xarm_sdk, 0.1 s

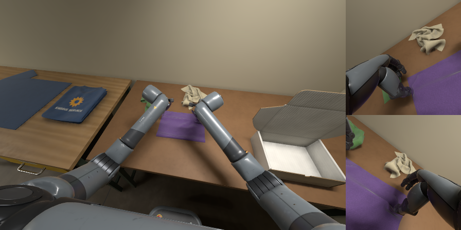R 654 -70 63, 1 7 -100, 100 -1 1, 56, tips 17 11 124, 27 83 125, 6 83 125, -16 84 121. L 662 153 64, 1 -8 -100, -100 -9 0, 41, tips 17 -18 124, 26 -75 124, 6 -76 125, -15 -75 121. Base. Head 9 49. Camera 128 12 625, 65 10 -75, 15 -99 0
right.set_servo_cartesian([654.3, -70.2, 63.1, 179.7, -4.2, 89.3])
right.set_gripper_position(496)
right.move_thumb(17.0, 10.7, 124.0)
right.move_index(26.8, 83.1, 125.1)
right.move_middle(5.6, 83.4, 124.6)
right.move_ring(-15.9, 83.9, 120.8)
left.set_servo_cartesian([661.8, 152.6, 64.1, 179.9, -4.3, -84.6])
left.set_gripper_position(360)
left.move_thumb(17.0, -18.2, 123.7)
left.move_index(26.1, -75.3, 124.4)
left.move_middle(5.6, -75.5, 125.0)
left.move_ring(-15.1, -75.4, 120.6)
base.move(0.0, 0.0, 0.0)
head.move(8.6, 48.8)

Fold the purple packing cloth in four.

right.set_servo_cartesian([649.5, -65.0, 72.9, 179.7, -3.7, 96.8])
right.set_gripper_position(609)
right.move_thumb(16.5, 4.4, 123.4)
right.move_index(27.2, 88.8, 125.0)
right.move_middle(5.6, 89.2, 124.5)
right.move_ring(-16.2, 89.9, 120.6)
left.set_servo_cartesian([655.9, 167.0, 75.8, 180.4, -3.8, -86.7])
left.set_gripper_position(359)
left.move_thumb(17.2, -18.3, 123.7)
left.move_index(26.3, -75.4, 124.3)
left.move_middle(5.6, -75.7, 125.1)
left.move_ring(-15.6, -75.5, 120.5)
